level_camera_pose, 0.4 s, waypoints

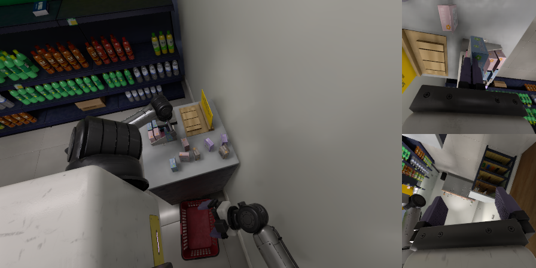R 29 654 16, -74 68 -1, 41 44 -80, 94. L -167 699 438, 1 100 0, -96 1 -26, 1. Base. Head 74 60. Camera 894, 0 87 50, 100 0 0
R507663254426568499541544420094 L458675360501600500404501474001 B500500500 E500500

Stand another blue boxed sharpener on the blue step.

L448663377500600500404500473000
